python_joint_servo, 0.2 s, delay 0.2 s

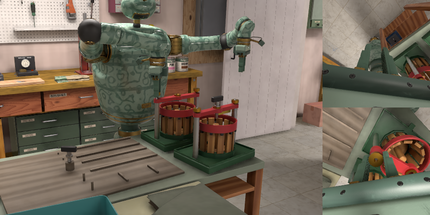R joints 121 34 -106 124 -103 92 -160, 373 -109 235, 1 0 -100, -62 78 0, 29. L joints 100 70 -72 107 152 -141 -63, 432 381 301, -1 0 -100, 41 -91 0, 24. Torso joints 319. Base. Camera 1511 -1032 570, -74 62 -26, 64 77 1
right.servo_j([2.104, 0.587, -1.842, 2.168, -1.806, 1.613, -2.786])
right.gripper.move(0.029)
left.servo_j([1.740, 1.216, -1.251, 1.861, 2.645, -2.459, -1.102])
left.gripper.move(0.024)
torso.move(0.319)
base.move(0.000, 0.000, 0.000)

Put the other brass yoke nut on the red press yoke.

right.servo_j([2.097, 0.588, -1.848, 2.168, -1.809, 1.610, -2.786])
right.gripper.move(0.042)
left.servo_j([1.741, 1.218, -1.251, 1.863, 2.647, -2.459, -1.102])
base.move(0.000, 0.000, -0.001)
